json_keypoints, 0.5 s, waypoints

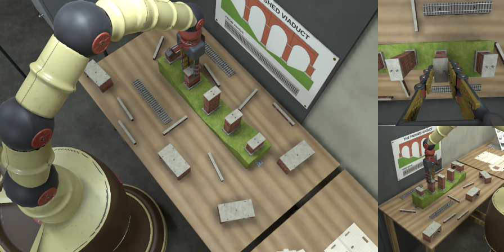R 640 118 162, 0 -1 -100, 1 100 -1, 31. Base. Camera 223 -429 1298, 22 31 -93, 78 -63 -3
{"arm": {"points": [640.5, 118.4, 282.1, 640.1, 92.4, 162.3, 640.8, 143.0, 162.0]}, "base": [0.0, 0.0, 0.000]}

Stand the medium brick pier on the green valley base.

{"arm": {"points": [640.9, 118.5, 267.2, 640.7, 97.0, 147.3, 641.3, 138.6, 147.1]}, "base": [0.2, 0.3, 0.001]}
